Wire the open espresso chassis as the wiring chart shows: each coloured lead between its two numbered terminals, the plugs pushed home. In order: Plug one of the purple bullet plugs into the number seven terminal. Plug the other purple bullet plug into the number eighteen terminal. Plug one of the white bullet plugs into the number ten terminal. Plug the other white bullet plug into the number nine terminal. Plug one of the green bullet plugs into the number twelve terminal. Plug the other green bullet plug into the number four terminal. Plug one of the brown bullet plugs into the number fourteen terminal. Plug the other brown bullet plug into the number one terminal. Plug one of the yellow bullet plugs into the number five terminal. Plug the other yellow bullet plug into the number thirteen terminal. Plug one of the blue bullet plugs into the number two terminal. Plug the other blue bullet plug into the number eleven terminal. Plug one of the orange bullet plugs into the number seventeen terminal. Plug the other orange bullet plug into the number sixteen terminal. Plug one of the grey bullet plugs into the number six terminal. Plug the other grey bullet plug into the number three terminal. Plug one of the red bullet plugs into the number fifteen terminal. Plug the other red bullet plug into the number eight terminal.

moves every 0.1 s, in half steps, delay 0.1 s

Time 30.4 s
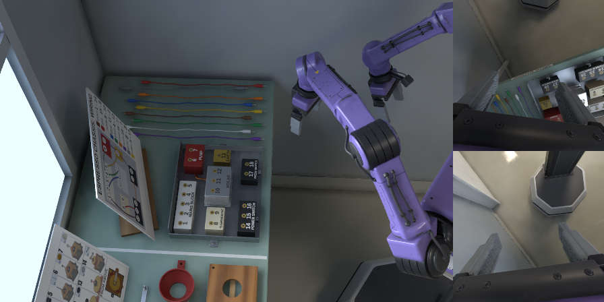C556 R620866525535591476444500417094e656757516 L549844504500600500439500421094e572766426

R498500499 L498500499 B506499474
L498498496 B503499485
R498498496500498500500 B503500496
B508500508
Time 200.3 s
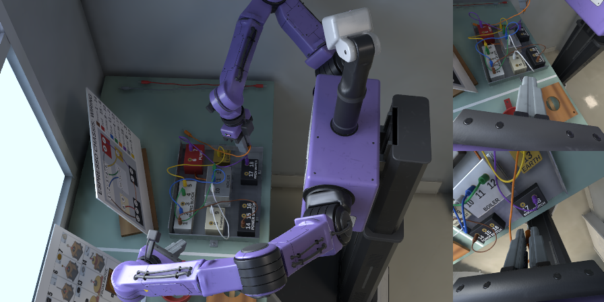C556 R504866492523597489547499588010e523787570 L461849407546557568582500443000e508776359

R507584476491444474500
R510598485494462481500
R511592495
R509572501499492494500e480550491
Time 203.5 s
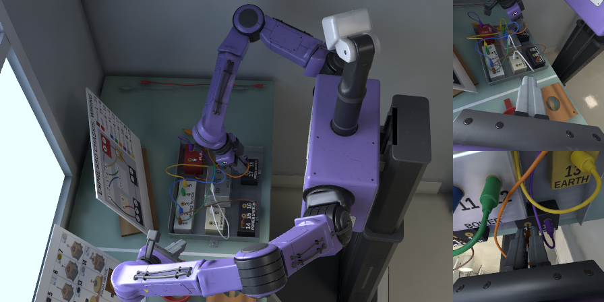C556 R503890490546589496508500600010e509806561 L461849407546557568582500443000e508777359

hold
hold
R501512498
R501520498
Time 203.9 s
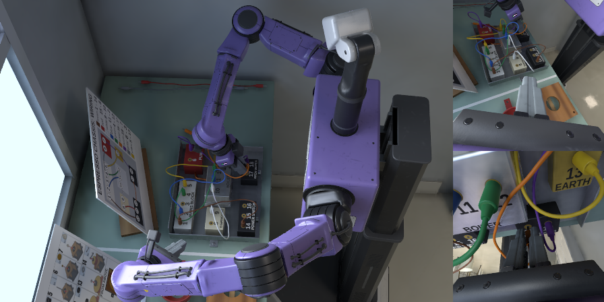C556 R503891490546589496508500600010e508806561 L461849407546557568582500443000e508777359

R501526498
R500524500
R500522500
hold
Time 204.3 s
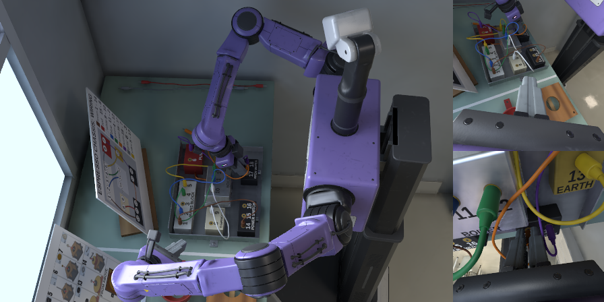C556 R503893490546588497508500600010e508807560 L461849407546557568582500443000e508776359

hold
hold
hold
R500506500499500502500
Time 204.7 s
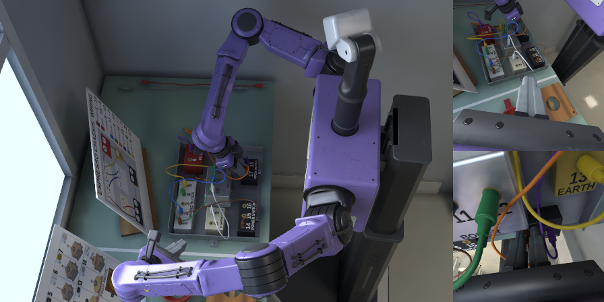C556 R503894490547588497508500600010e508808560 L462849407546557568582500443000e508777359

R500500500500500500510
R500500500500500500509
hold
R500496500
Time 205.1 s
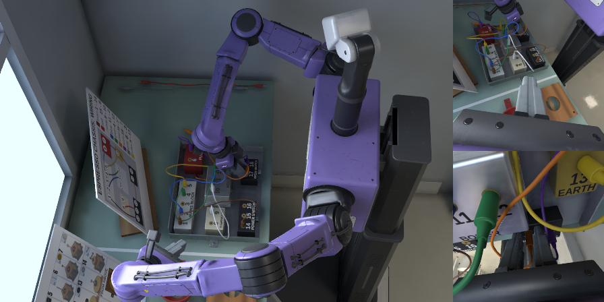C556 R503894490547588497508500600020e508808560 L461849407546557568582500443000e508777359

R500494500
R497486500
R492470501
R482438502
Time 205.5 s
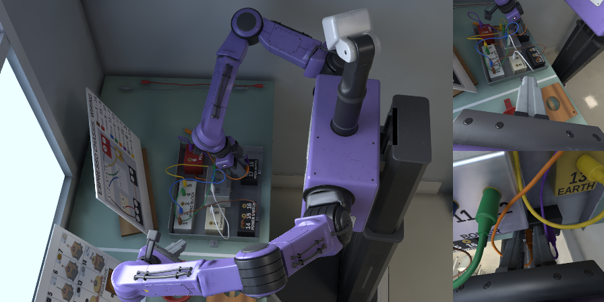C556 R503893490547588497508500600019e508807560 L461849407546557568582500443000e508777359

R469406505499502502500e516454509
R455378512500510503500e526440516
R443366521500522507500
R437378531505536521500
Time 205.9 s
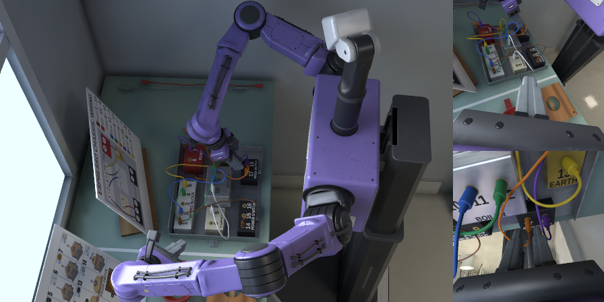C556 R499881490546589496509500600019e510801561 L461849407546557568582500443000e508776359

R436400538508544537500
R443430543514548549500
R449452548520548555500
R454472551525546559500e558450526
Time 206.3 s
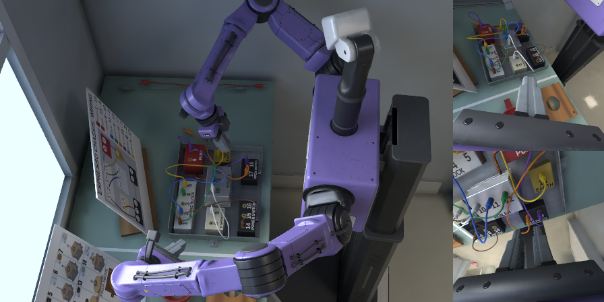C556 R490866495534594491526500596019e519790567 L461849407546557568582500443000e508776359

R456484555529544560500e548454515
R459496559535542559500e538454502
R460506564537542558540
R460516574541540556540
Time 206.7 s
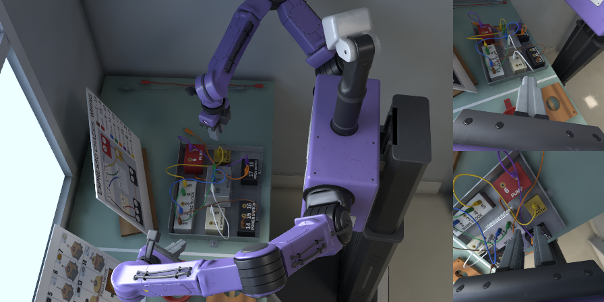C556 R483861503502600499550500587019e527782570 L461849407546557568582500443000e508776359

R459526586544540555537
R457540607546536552500e493472465
R455548620545530547500e482488470
R462548613536520535500e482504485
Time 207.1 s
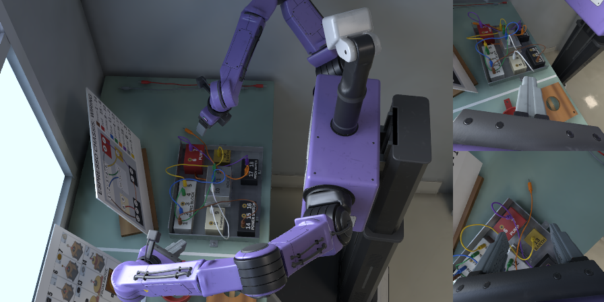C556 R476864514475594523568500574068e528775566 L461849407546557568582500443000e508776359

R470540591525512523500e487510498
R484526557515504513500
hold
hold
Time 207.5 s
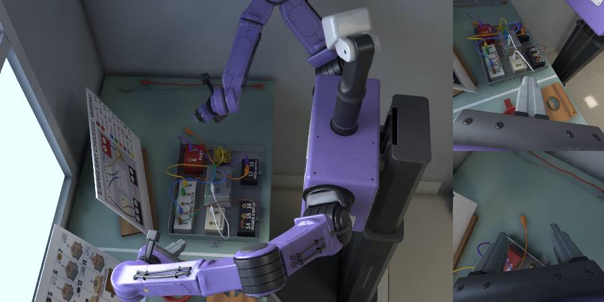C556 R470871532462582543576501565068e526776565 L461849408546557568582500443000e508776359

R499502504
hold
hold
R485506507503492502461
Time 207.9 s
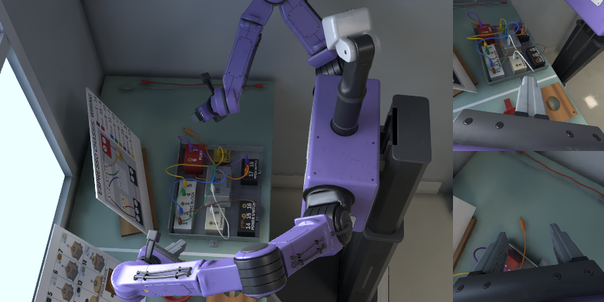C556 R470872533461580545576500566068e526777565 L461849407546557568582500443000e508776359

R469514513508482506500
R456532518512468511500
R447552519516456516500e483550525
R450570519515450520500
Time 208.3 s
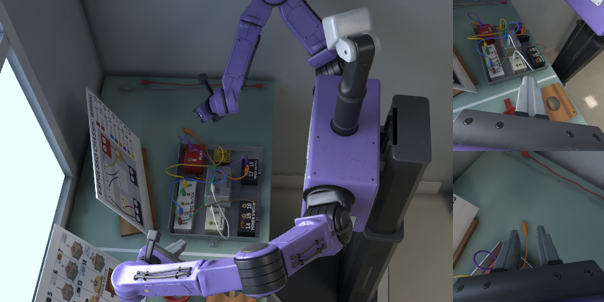C556 R466874534456578544571500571029e525779566 L461849407546557568582500443000e508776359

R455582515514448522500
R464594514514452522500
R471602509511458522500e468584514
R478602507509470519500e465586507
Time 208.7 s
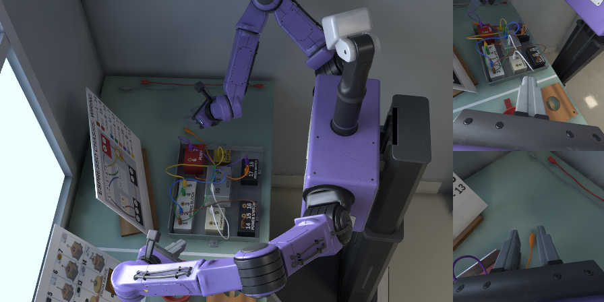C556 R459885537438569536550500586029e522788570 L461849407546557568582500443000e508776359

R485594504
R492574501
R497552500
R500530500
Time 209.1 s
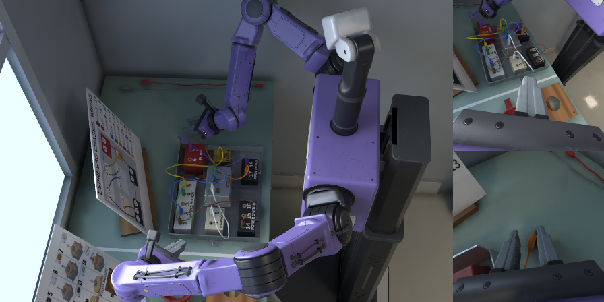C556 R455900538428563531539500592029e516800570 L461849407546557568583500443000e508776359

R500514500499500502471
hold
R500502500
hold
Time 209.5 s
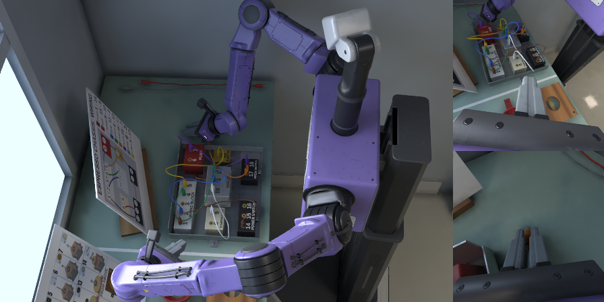C556 R455904538428562530539500592011e515803569 L461849407546557568582500443000e508776359

hold
hold
R499486502
R496468502
R494434498501500498500
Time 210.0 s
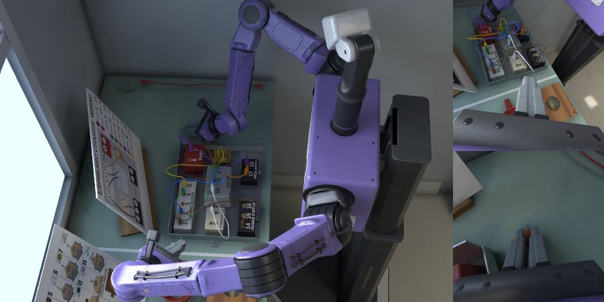C556 R455904538428562530539500592011e515803569 L461849407546557568582500443000e508776359

R495404494501502496500e536430511
R500374483496508488500e549408507
R506360470491514479500
R516362457486520471500
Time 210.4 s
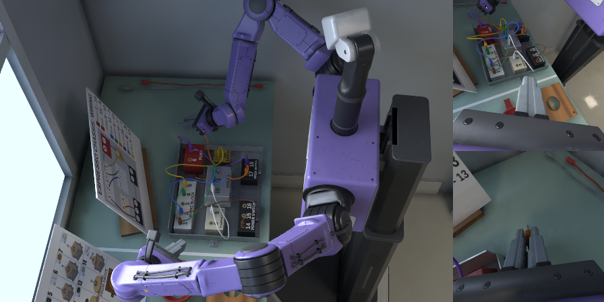C556 R455894538428563531539500592011e520794570 L461849407546557568582500443000e508776359

R522372447483526466500e545400468
R528386439478532462500e533416460
R532396430474538460500e524430458
R541406421468542458500e516444457
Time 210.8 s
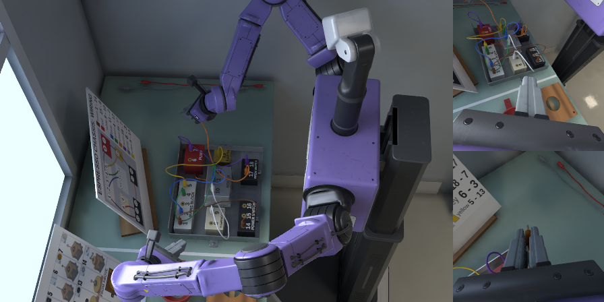C556 R457873532442574533549500587011e527778567 L461849407546557568582500443000e508777359

R548412411465544456500e510454458
R555422404458548456500e505466465
R559432399453548455500
R564446396449548457500
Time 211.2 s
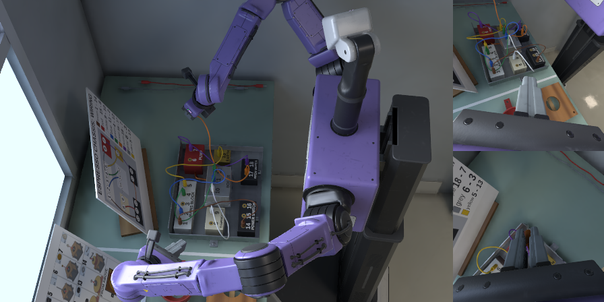C556 R464857519470591529569500572011e529770561 L461849407546557568582500443000e508776359

R566458395446548459500
R572474391442546461500
R576488389439544465500
R583510382435536467500
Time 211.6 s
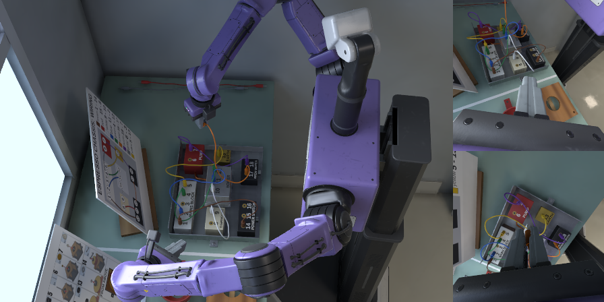C556 R472850505492599510584501555011e530768559 L461849407546557568582500443000e508776359

R588532378433528467500e485556548
R591562378433518470500
R587588383438510473500
R578616396452506481500
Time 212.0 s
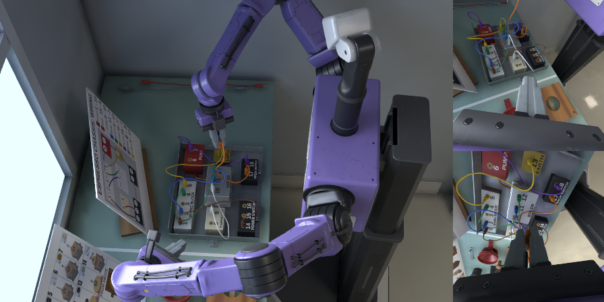C556 R485852487509597477593501538011e528774564 L461849407546557568582500443000e508776359

R566634410468502487500
R548640431
R535636451
R520610472
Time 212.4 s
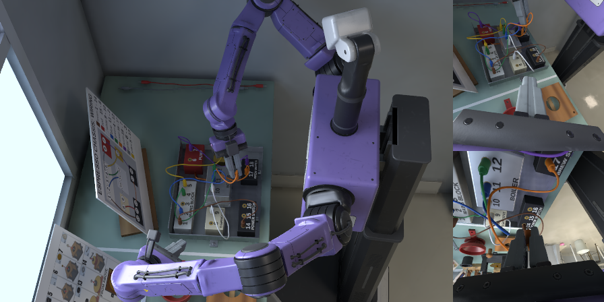C556 R497872471518587454594499535011e518785563 L461849407546557568582500443000e508776359

R512582484
R509550484
R511528478e481514479
R511514474e484506477
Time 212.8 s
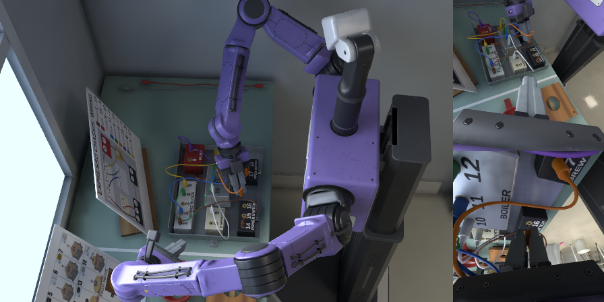C556 R500887467518586453594500535011e511791558 L461849407546557568582500443000e508776359

R510506472
R507502480
hold
hold
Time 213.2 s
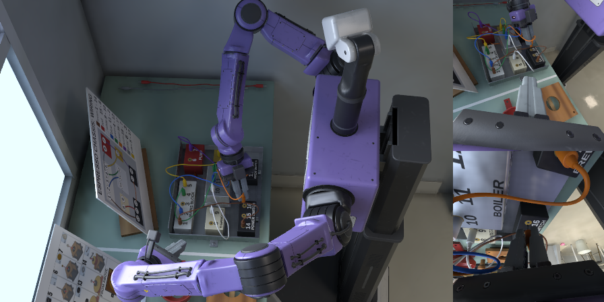C556 R501889463518586453594500535011e509792554 L461849407546557568582500443000e508777359

R501500498
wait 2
R504498505497500500500
R505496513496500499500
R505496521
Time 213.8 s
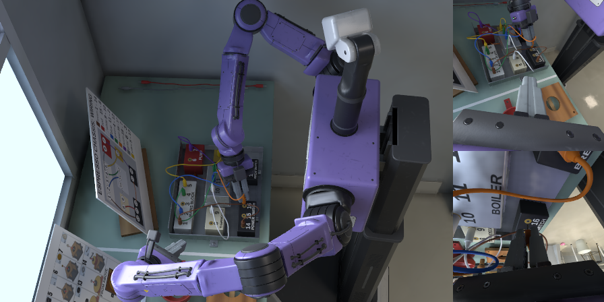C556 R501889462518586453594500535011e509792554 L461849407546557568582500443000e508777359

R506500523
R503506520
R501512513
R500512503
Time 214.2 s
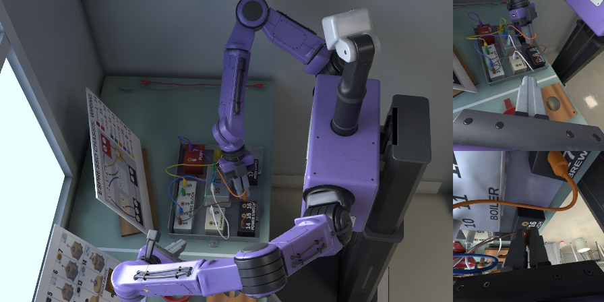C556 R502888465518585451594500535011e511792558 L461849407546557568582500443000e508777359

R500510497
R498506489
R498502482
R498500479
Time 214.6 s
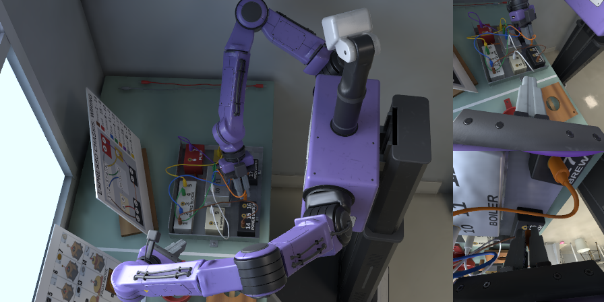C556 R502890466518585451594500535011e510793557 L461849407546557568582500443000e508777359

R499500480
R500500486
hold
R500506497
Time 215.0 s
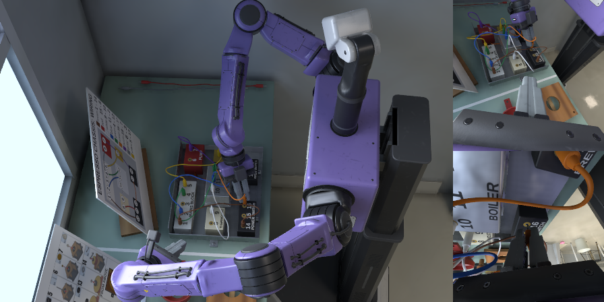C556 R502890462518585451594500535011e509793555 L461849407546557568582500443000e508777359

R498512499
R500512500
hold
hold
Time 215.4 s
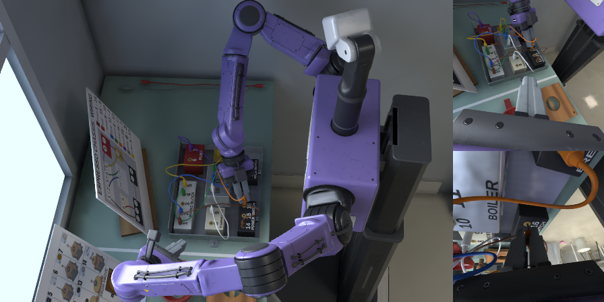C556 R502891462518585451594500535011e508794554 L462849407546557568582500443000e508777359

hold
R500504500
R500496500
R500494500506500502500
R500494500512500504500
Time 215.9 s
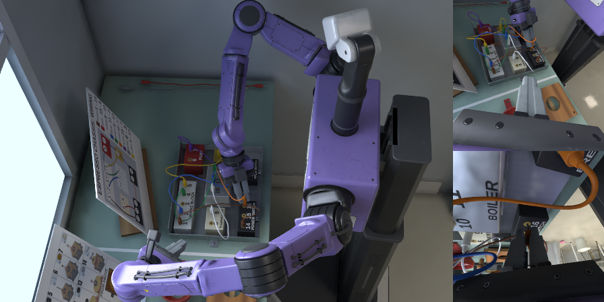C556 R502891462518585450594500535011e509794554 L461849407546557568582500443000e508777359

hold
R502498501
R499506502
R499514502
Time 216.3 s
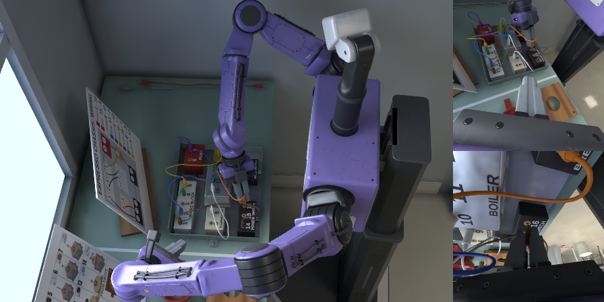C556 R502890462517588455594500535011e509790551 L461849407546557568582500443000e508777359

hold
hold
hold
hold
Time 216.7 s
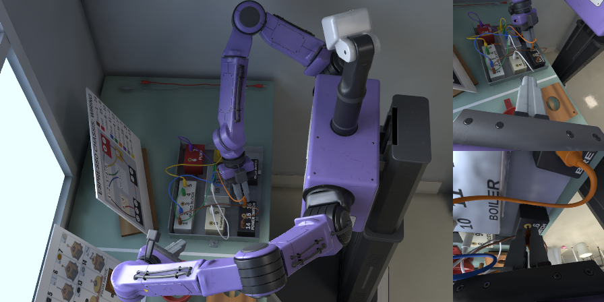C556 R502891462517588455594500535011e508790550 L461849407546557568582500443000e508777359

hold
R501512498
R501520498
R501526498
R501526498
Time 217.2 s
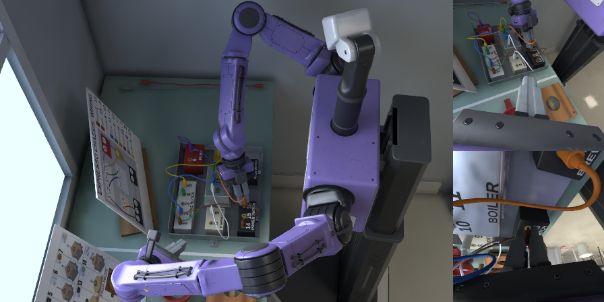C556 R502893462517588455594500535011e508791550 L461849408546557568582500443000e508777359

hold
hold
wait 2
R500506500
R500502500500502500510
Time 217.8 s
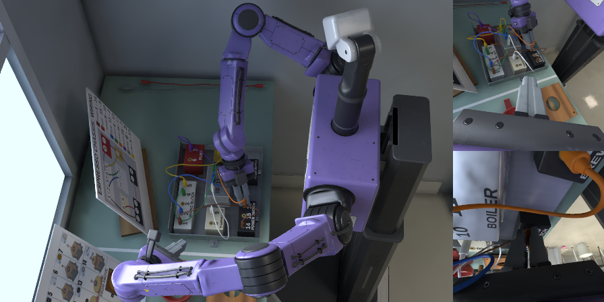C556 R502894462517587454594500535011e507792550 L462849408546557568582500443000e508777359

R500500500500502500508
R501498498
hold
R500496500
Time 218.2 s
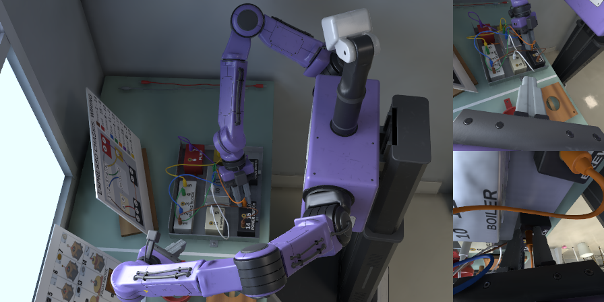C556 R502894462517587454594500534019e507792549 L461849407546557568582500443000e508777359

R498488503
R495472507
R490442518
R484414530
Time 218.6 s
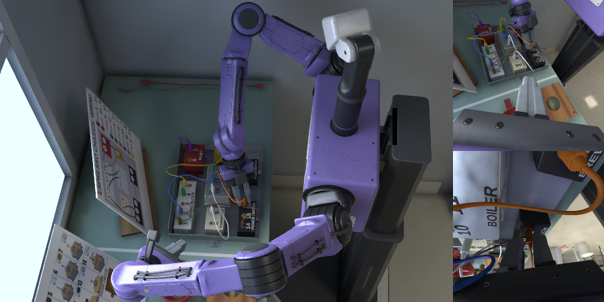C556 R502893462516587454594500534019e508791550 L461849407546557568582500443000e508777359

R471390545
R457376561e565480585
R440376575e566488583
R426384587503498500505
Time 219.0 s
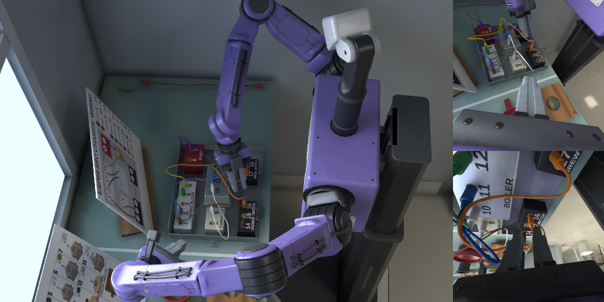C556 R498878468516588454594501534019e515786560 L461849407546557568582500443000e508777359

R411398599515496503500
R401412606526492508500
R392428612540486516500
R384442619549480520500
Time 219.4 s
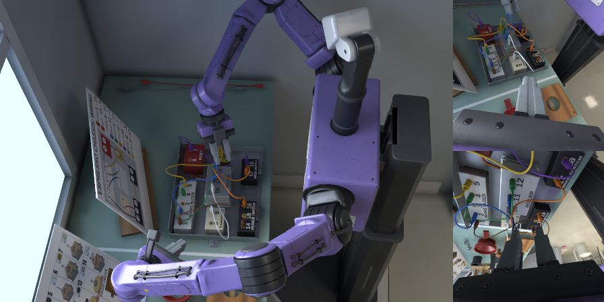C556 R485861482515590459594501535024e524783568 L461849408546557568582500443000e508776359

R379456623556476525500
R375468625561472528500e483472451
R374482627560468533500
R374494627561466535500
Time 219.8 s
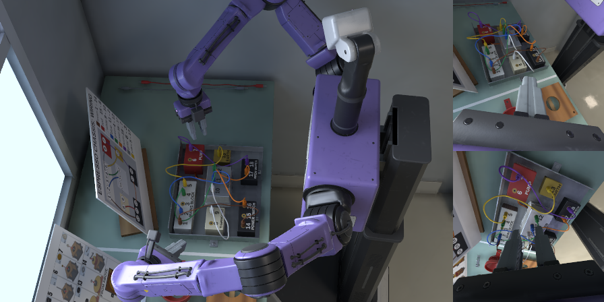C556 R467854500507599485589501546024e524777563 L461849407546557568582500443000e508776359

R376506628557464538500
R375514629554462541500
R376524631547460541500e486530512
R378532632541458539500e488542528
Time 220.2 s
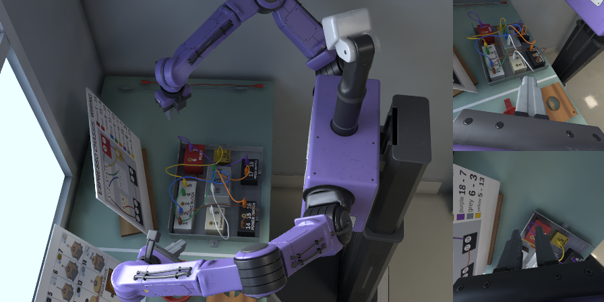C556 R450853517491599511580501560024e521777558 L461849407546557568582500443000e508776359

R385542632533456533500e490556542
R392550629523456526500
R400560628515456518500
R406566627508458510500
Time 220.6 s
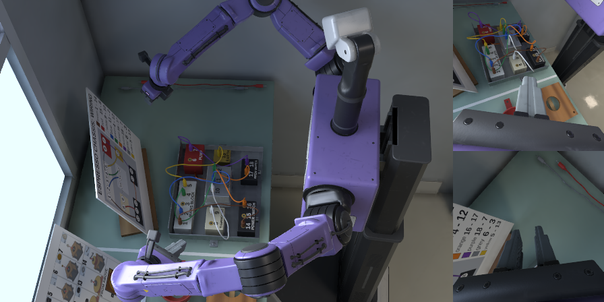C556 R430859539466590527563500578024e519784563 L461849407546557568583500443000e508776359

R413574627504458505500
R421578630502458504500
R433586629502458504500
R445590630502460504500
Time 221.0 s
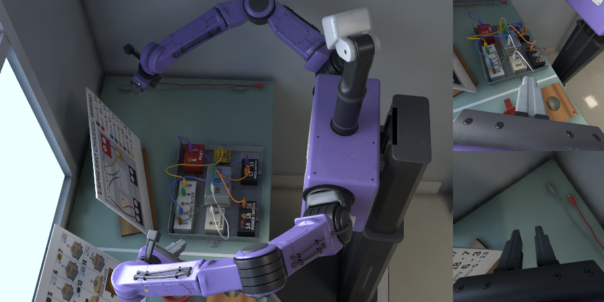C556 R416870558458589520544500590024e516797568 L461849407546557568583500444000e508776359

R463596626500462503500e494602513
R478598622500466503500e496604509
R495586601500474503500
R505568579500482503500
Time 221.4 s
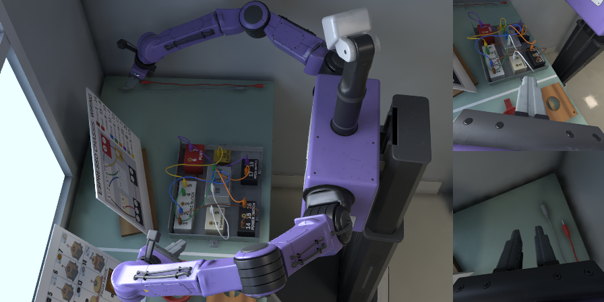C556 R408883577454588511524501597024e514812570 L461849407546557568583500444000e508776359

R507542549
hold
R503510510502498501500
hold
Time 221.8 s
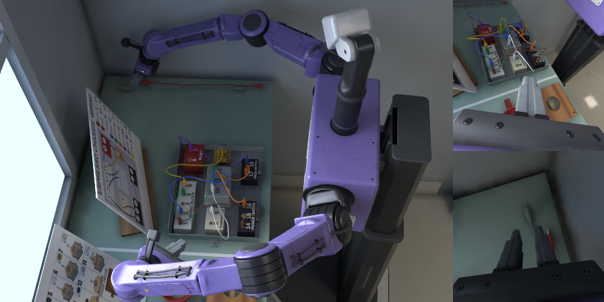C556 R409892587453588507517501599024e515820571 L461849408546557568582500443000e508776359

hold
hold
R486508502501500508500
R472516505505500518500
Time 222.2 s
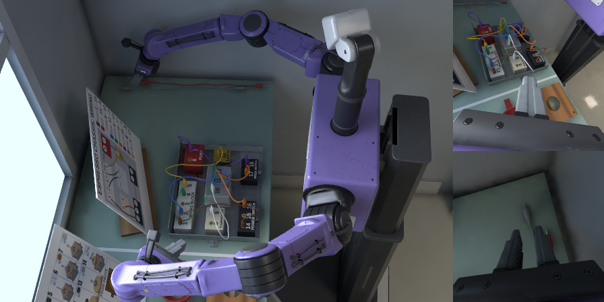C556 R409893587453588508516500599024e515820571 L461849407546557568582500443000e508776359

R458524507505500531500
R453528508507500542500
R457532509508500547500
R464534506508498547500
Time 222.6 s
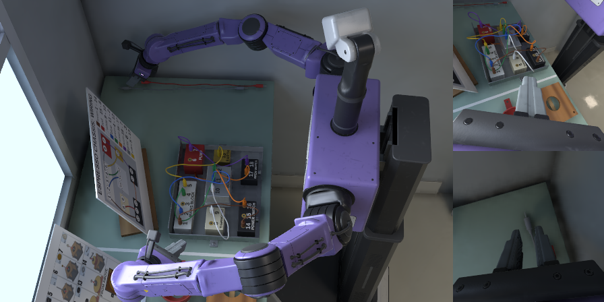C556 R404896588442581510517500599024e514823570 L461849407546557568582500443000e508776359

R473536503507498542500
R480536501506498533500
R488532499
R494524498
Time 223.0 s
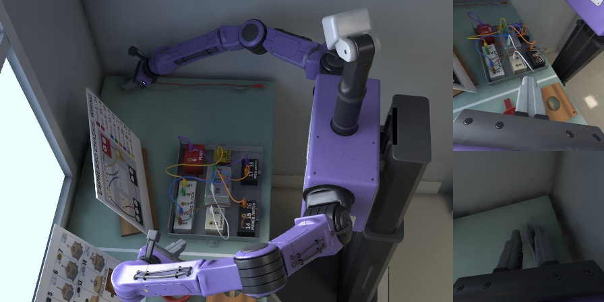C556 R399901589425565512516500599024e514828569 L461849407546557568582500443000e508776359

R498514499
R500508500
hold
hold
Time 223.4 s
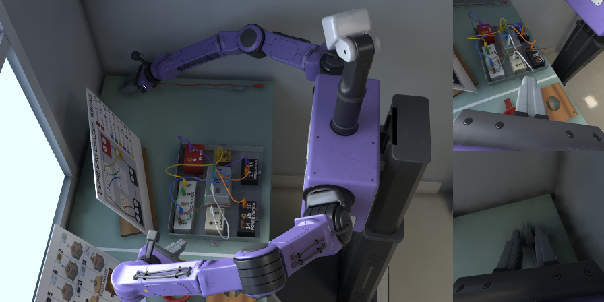C556 R398904588422562512516500599024e514830568 L461849407546557568582500443000e508776359

hold
R500502500500500500477
hold
hold
